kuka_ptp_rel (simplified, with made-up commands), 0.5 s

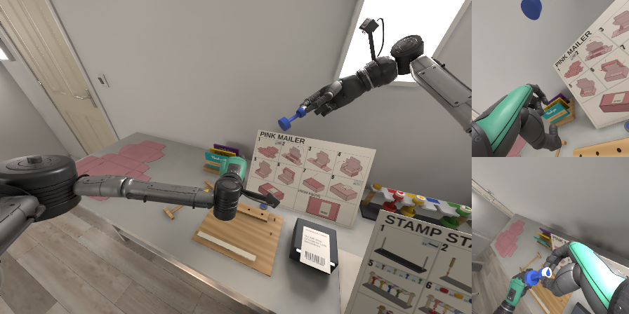R joints 89 32 -53 56 105 -86 42, 599 -117 410, -43 75 -50, 88 22 -43, 15, tips 17 30 124, 24 59 125, 8 60 125, -10 43 56, -22 42 51. L joints 83 40 -99 121 3 -85 90, 528 73 198, 54 13 -83, -84 5 -54, 28, tips 16 -17 107, 16 -77 107, 6 -43 75, -10 -40 66, -21 -39 60. Torso joints 299. Base. Head 9 31. Camera 121 13 571, 80 13 -58, 15 -99 -1

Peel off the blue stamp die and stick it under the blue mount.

R: GRIP(0.0)
L: PTP_REL {A1 -3.30, A2 -9.36, A3 9.04, A4 -10.98, A5 16.47, A6 -7.98, A7 2.43}
